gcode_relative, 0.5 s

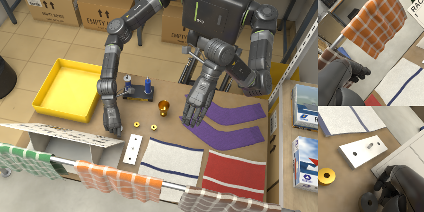R 649 -157 4, 0 0 -100, 76 65 0, 29, tips 16 16 107, 16 78 107, 6 43 74, -10 40 66, -21 39 60. L 584 156 342, 0 0 -100, -100 0 0, 96, tips 15 12 123, 21 -106 124, 4 -106 125, -13 -107 122, -28 -104 102. Base. Camera 1099 304 1173, -47 -26 -84, -50 87 1

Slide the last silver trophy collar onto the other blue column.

T1 G91 G1 X0.1 Y-0.4 Z-7.3 A0.0 B0.0 C0.0 S29.8
